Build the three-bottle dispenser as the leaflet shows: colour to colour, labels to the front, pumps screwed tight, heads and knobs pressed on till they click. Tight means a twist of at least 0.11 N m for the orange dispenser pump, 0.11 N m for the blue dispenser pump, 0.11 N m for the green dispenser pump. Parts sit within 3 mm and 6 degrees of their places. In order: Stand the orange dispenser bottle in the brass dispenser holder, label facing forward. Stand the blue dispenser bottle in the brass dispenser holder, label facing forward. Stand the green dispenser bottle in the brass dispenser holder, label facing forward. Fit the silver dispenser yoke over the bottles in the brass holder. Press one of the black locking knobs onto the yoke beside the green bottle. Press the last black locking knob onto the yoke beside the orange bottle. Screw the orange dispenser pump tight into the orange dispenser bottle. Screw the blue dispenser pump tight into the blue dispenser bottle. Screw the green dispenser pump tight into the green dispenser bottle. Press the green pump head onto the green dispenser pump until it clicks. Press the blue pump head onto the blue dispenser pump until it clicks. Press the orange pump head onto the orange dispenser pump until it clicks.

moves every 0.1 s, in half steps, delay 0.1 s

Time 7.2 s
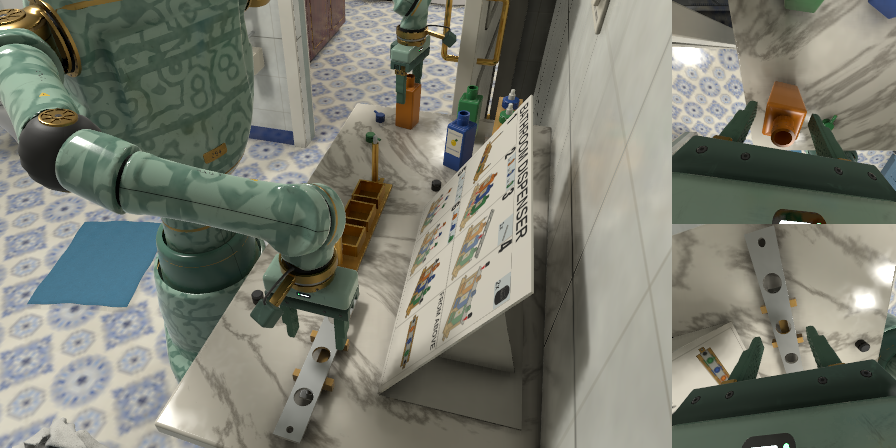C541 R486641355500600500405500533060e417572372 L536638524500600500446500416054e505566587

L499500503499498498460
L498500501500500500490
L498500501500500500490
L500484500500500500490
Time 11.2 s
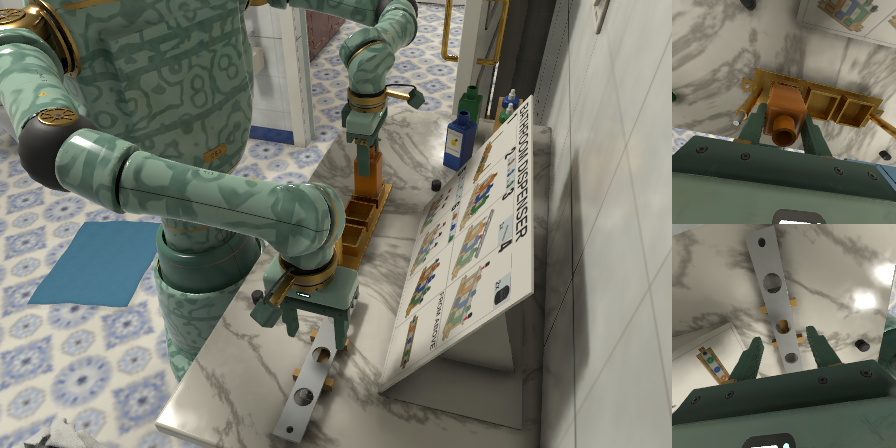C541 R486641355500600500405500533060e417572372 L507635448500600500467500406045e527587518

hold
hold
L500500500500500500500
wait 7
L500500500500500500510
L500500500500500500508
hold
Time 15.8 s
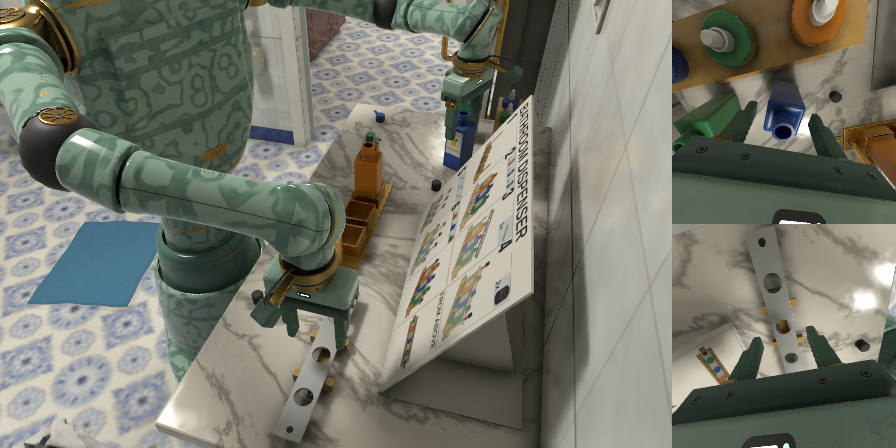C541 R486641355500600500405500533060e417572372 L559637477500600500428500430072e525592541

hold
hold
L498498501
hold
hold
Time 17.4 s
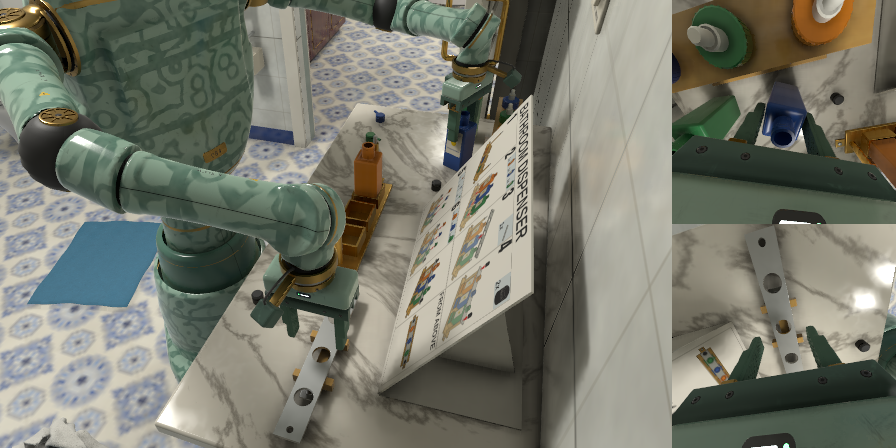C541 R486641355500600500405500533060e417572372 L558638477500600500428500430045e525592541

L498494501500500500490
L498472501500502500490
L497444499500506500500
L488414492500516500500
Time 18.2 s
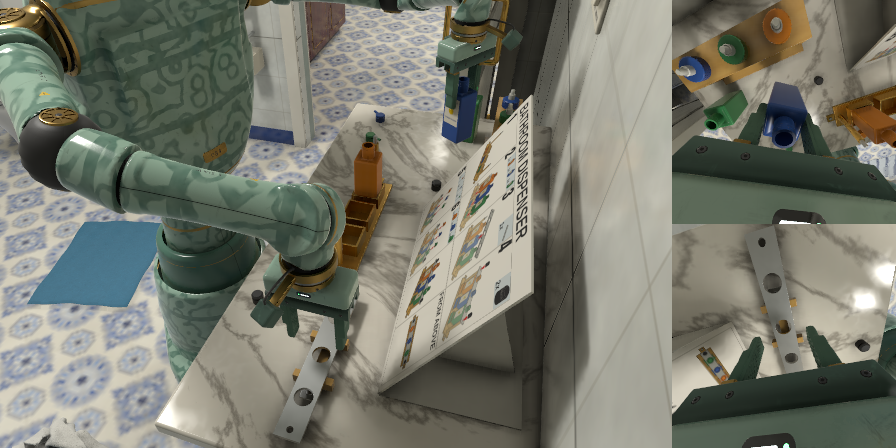C541 R486641355500600500405500533060e417572372 L553612473501600499414500448045e529577537

L422426437501544502500e509432453
L415442431500544500500e504438448
L410454429500542500500e500446437
L406466426501542502500e495460431
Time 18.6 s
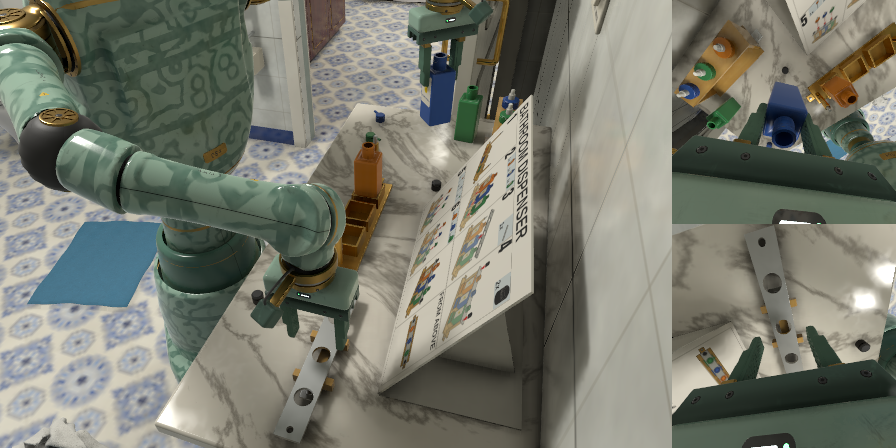C541 R486641355500600500405500533060e417572372 L536598459501600500402501478045e530564526

L405476423500544500500
L405488423500544500500
L403502423500542500500
L412526430498538501500e479528418
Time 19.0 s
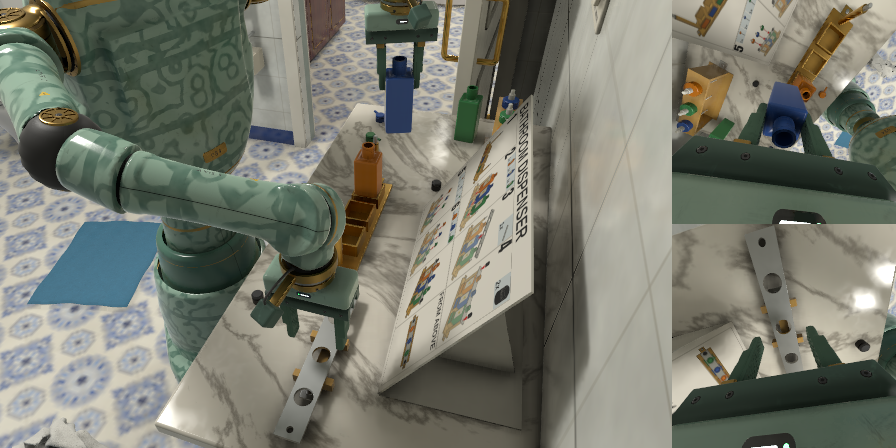C541 R486641355500600500405500533060e417572372 L516594443501600501401501510045e527560509

L425552440498536501500e479556429
L452582462498524501500e484578457
L478604483498512501500e487592484
L492604497e490590502
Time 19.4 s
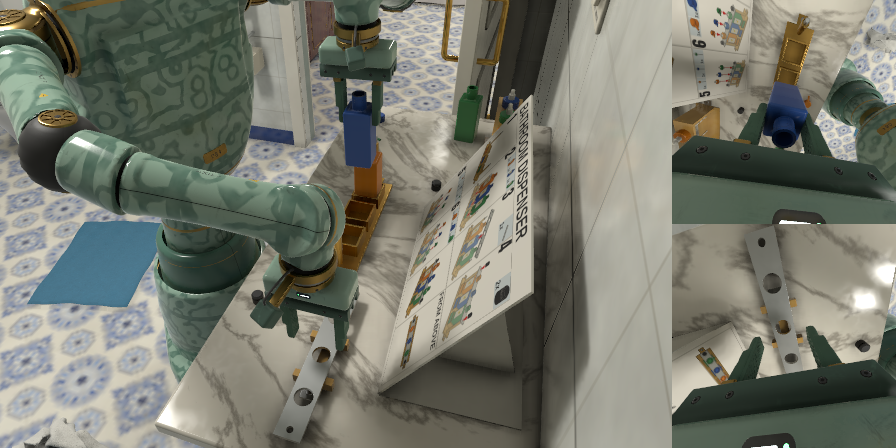C541 R486641355500600500405500533060e417572372 L502608432500600500405500532045e523575498

L498586501e490574506
L501558502500500500500e492550506
L500530500
L499512503
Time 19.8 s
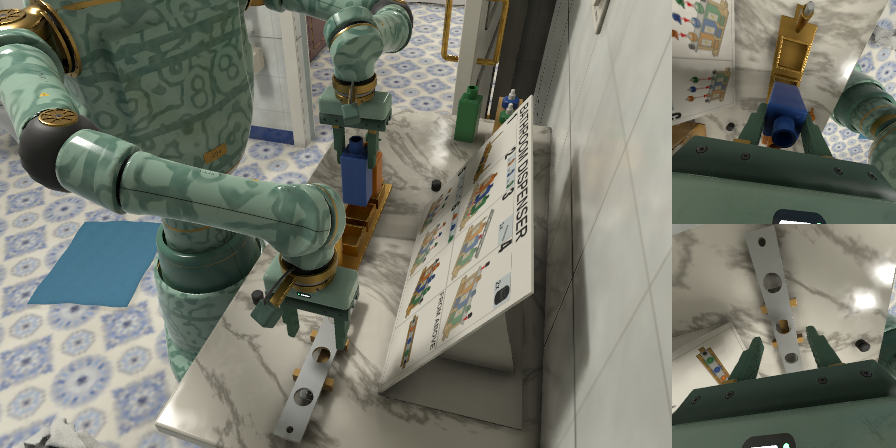C541 R486641355500600500405500533060e417572372 L502624432500600500406500533045e521587499

hold
hold
hold
hold
L501512502
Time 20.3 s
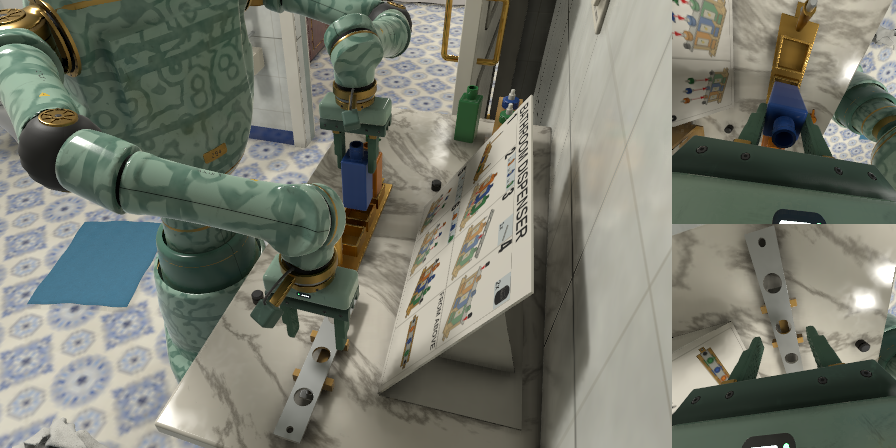C541 R486641355500600500405500533060e417572372 L502625432500600500406500533045e521587500

L501526502
L501538502
L498544501
L498538501
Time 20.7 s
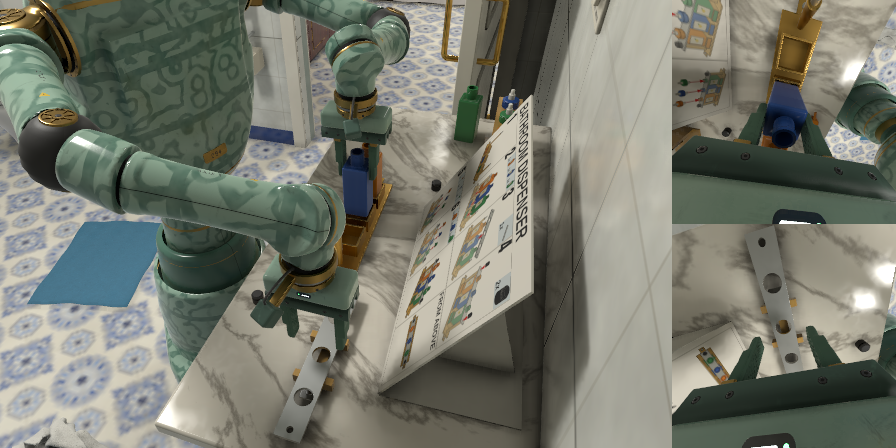C541 R486641355500600500405500533060e417572372 L502631432499600499406500533045e520593501

L499528503
L499512503
L500502500
hold
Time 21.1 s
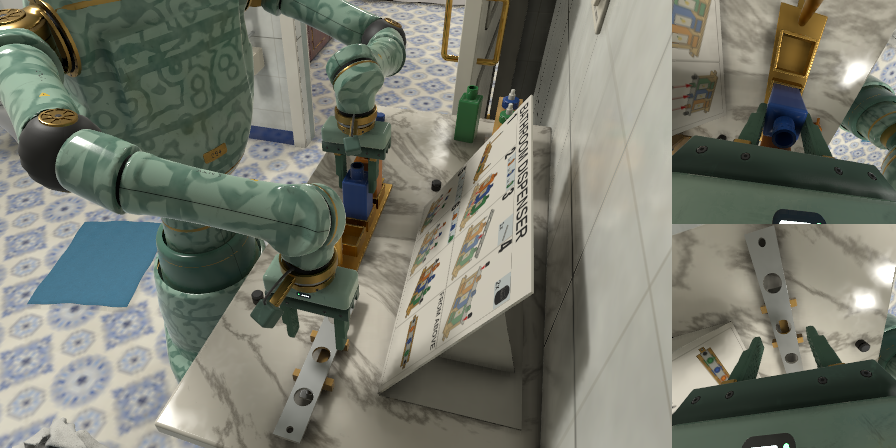C541 R486641355500600500405500533060e417572372 L502636432500600500406500533045e519595501

hold
hold
L501502502499500498510
L501502502499500498508
L498500501500500500500
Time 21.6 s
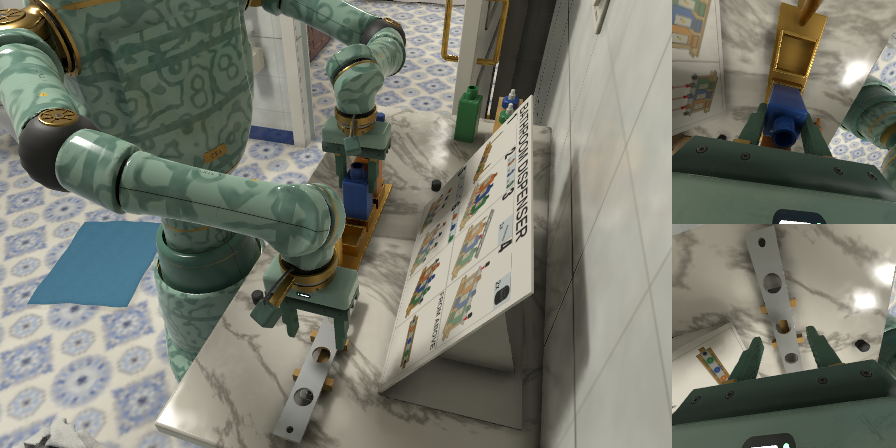C541 R486641355500600500405500533060e417572372 L502636432500600500406500533053e519596501

hold
L498482501
L500456500e508474494
L500426500e514450492
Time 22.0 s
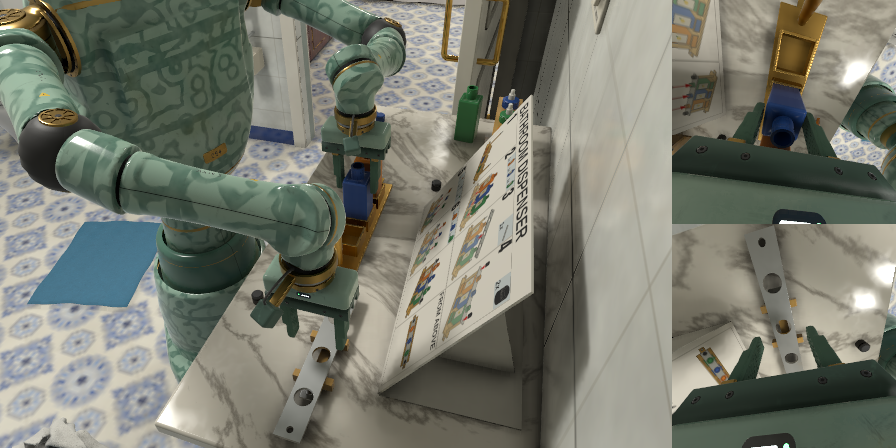C541 R486641355500600500405500533060e417572372 L502634432500600500406500533053e520593501

L500402500e518426490
L513400516500508500500
L536422544500520500500
L560448570500536500500
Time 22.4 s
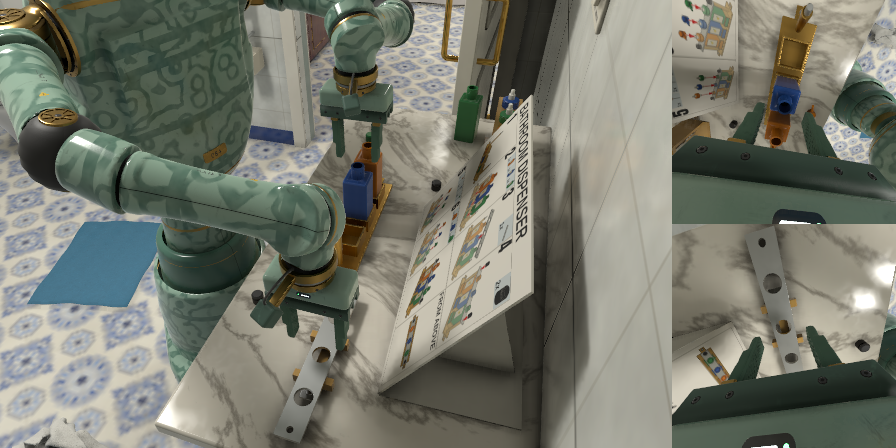C541 R486641355500600500405500533060e417572372 L505613436500600499408501539053e525578503

L575468586503554501500e530474592
L582480594503564501500e523480603
L584488597502566499500e515488604
L585494599502566499500e506494602
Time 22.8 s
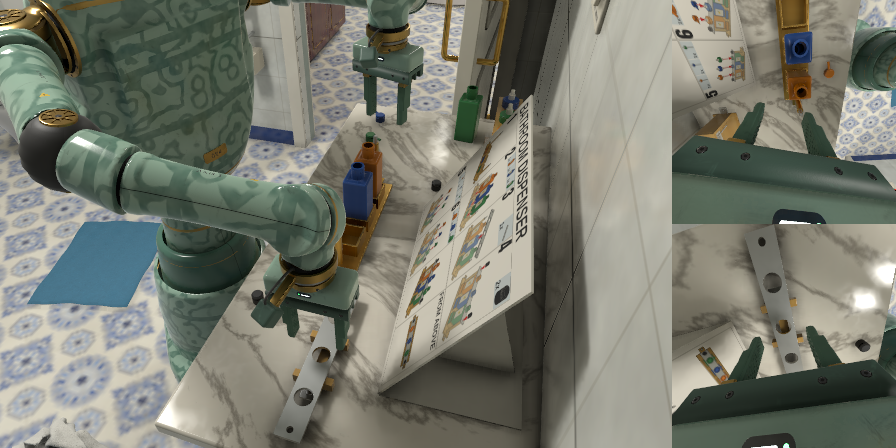C541 R486641355500600500405500533060e417572372 L520608452500600499429501570053e530575524

L585498599503566501500e499500596
L585498599502566499500e493500592
L584500597502566499500e489504583
L584502597502566499500e486502571
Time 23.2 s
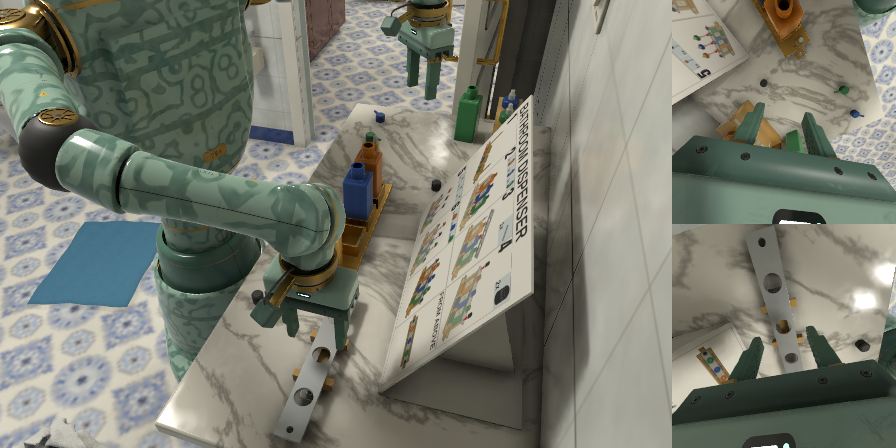C541 R486641355500600500405500533060e417572372 L539607473500600499471501596053e528575544

L584506597502566499500
L584510597502566499500
L584516597502566499500
L574526584501554497500
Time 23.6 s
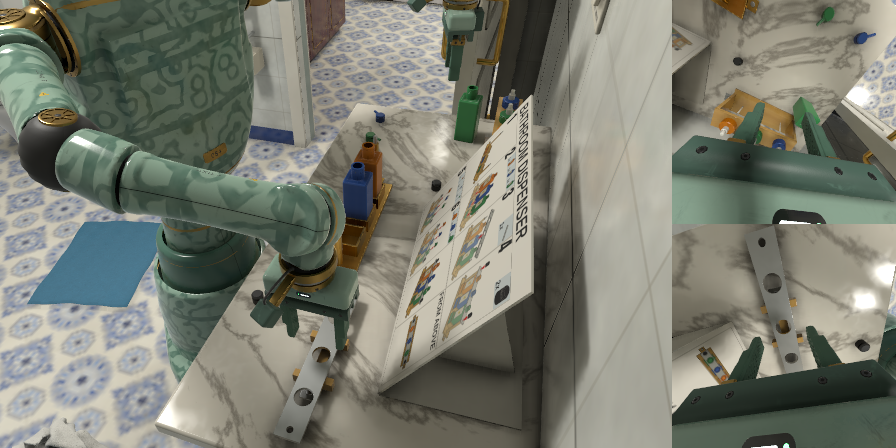C541 R486641355500600500405500533060e417572372 L557609494499600500520501598053e525578555

L559540569501538497500
L536542546502522499500
L515532520
L503520503
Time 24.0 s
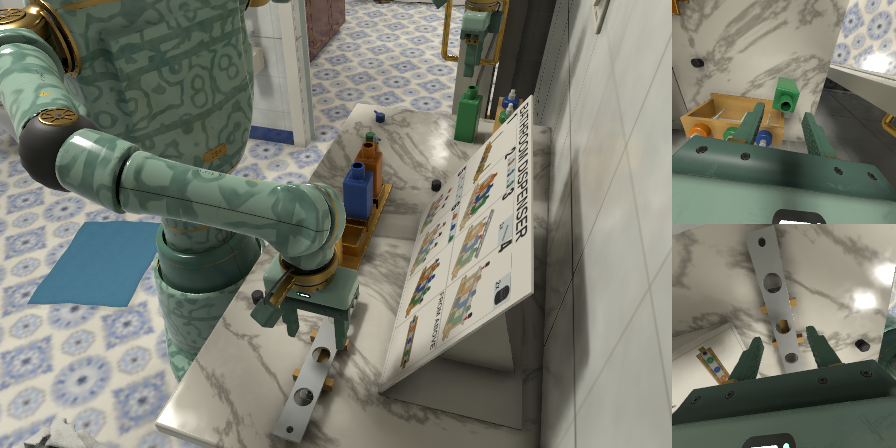C541 R486641355500600500405500533060e417572372 L568617507499600500544501590053e523583559

hold
hold
hold
hold
hold
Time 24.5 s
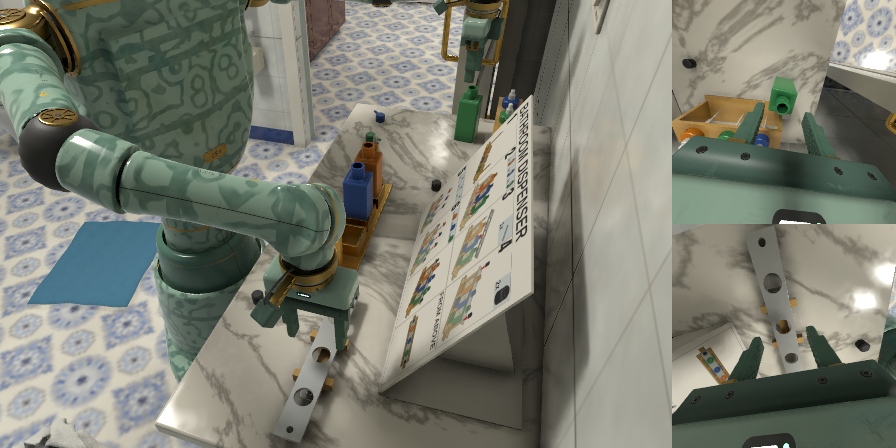C541 R486641355500600500405500533060e417572372 L568619506500600500544500590053e522584559

L501522497500500500519
L505544496
L503558497
L501562497
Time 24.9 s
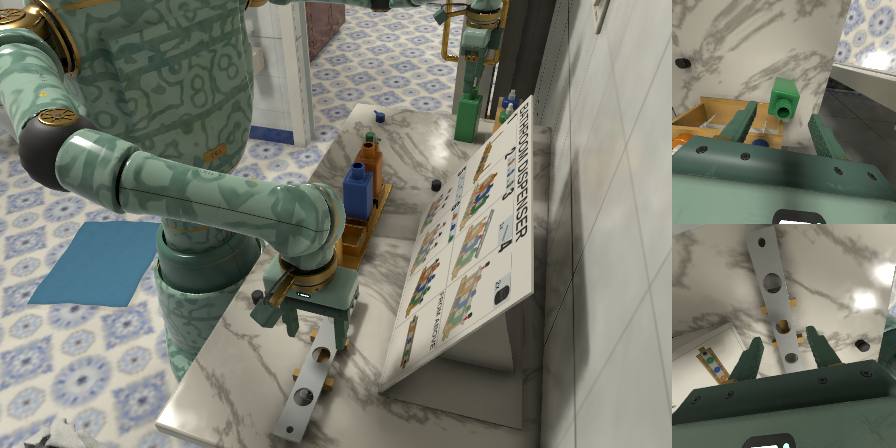C541 R486641355500600500405500533060e417572372 L569629506499600500544500590072e522588558

L498556501
L498544501
L498530501
L500518500
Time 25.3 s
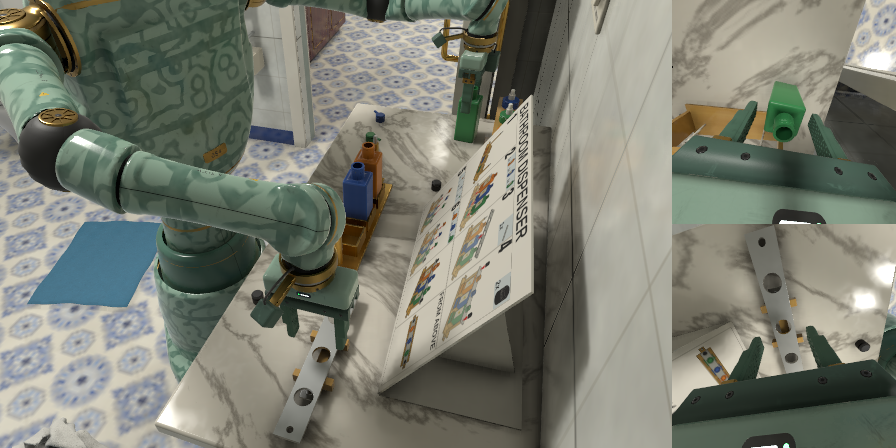C541 R486641355500600500405500533060e417572372 L569637506499600500544500590072e520593558

L500506500
hold
hold
L498500501
hold
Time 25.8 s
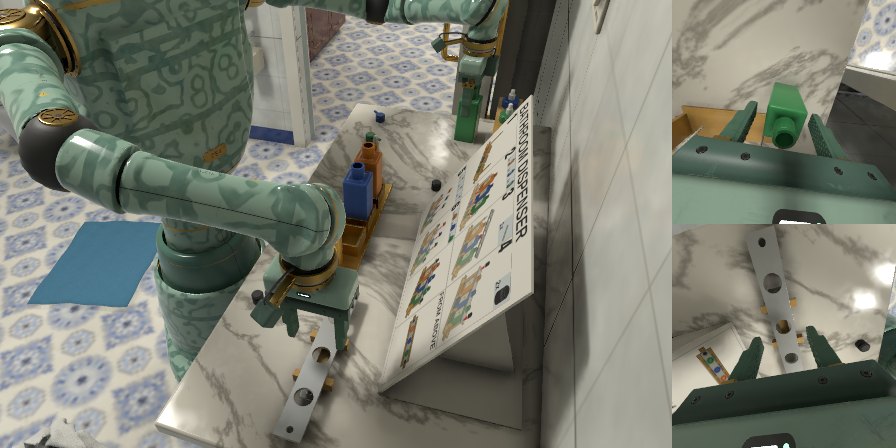C541 R486641355500600500405500533060e417572372 L569638506500600500544500590072e520594558

hold
hold
L500498500500500500460
L500498500500500500460e498508496
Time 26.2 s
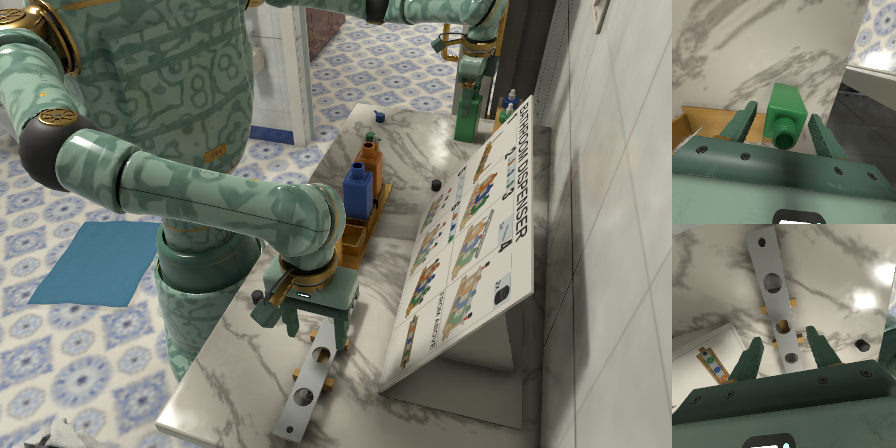C541 R486641355500600500405500533060e417572372 L569638506500600500544500590054e520594557

L498498501500500500460
L498500501500500500490
L498484501500498500490
L497456499500496500490
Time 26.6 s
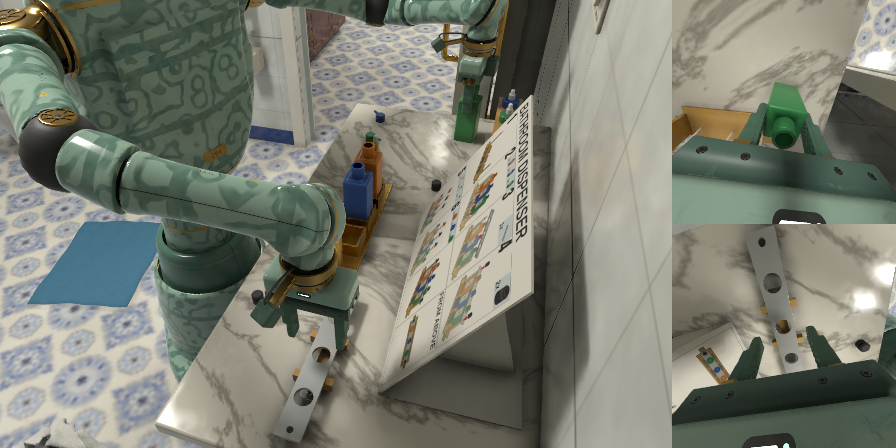C541 R486641355500600500405500533060e417572372 L569637506499600500543500590045e520594557

L491422489499490498500
L478398474500478500500
L464392456500466500500
L450402438500456500500
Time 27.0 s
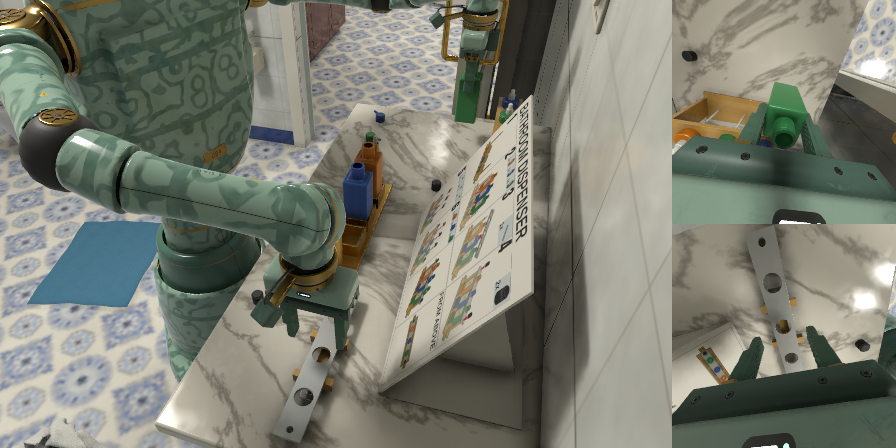C541 R486641355500600500405500533060e417572372 L565618500500600500529500596045e523584556

L438416424498450501500
L430430414498448501500
L425444408499448503500e519442447
L423454404499450503500e517444437
